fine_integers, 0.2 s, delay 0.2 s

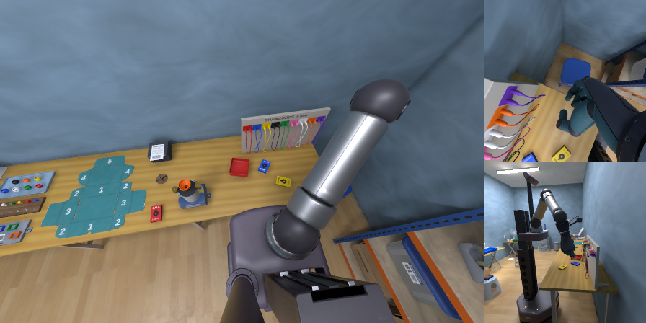R 512 -410 257, 29 57 -77, 5 -81 -58, 11, tips 17 29 107, 17 65 108, 7 44 74, -10 40 66, -21 40 60. Base. Camera 10 144 902, 51 -5 -86, -10 -99 0
51222,-41022,25707,-24923,502,-3880,1076,1728,2867,10659,1740,6528,10800,651,4358,7408,-994,3990,6611,-2150,3957,5957,0,0,0

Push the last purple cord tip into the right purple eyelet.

44801,-41420,26944,-24923,503,-3881,3259,1601,1455,10814,1540,7927,10900,649,4373,7421,-1002,3983,6653,-2075,3953,5890,10,-1,4
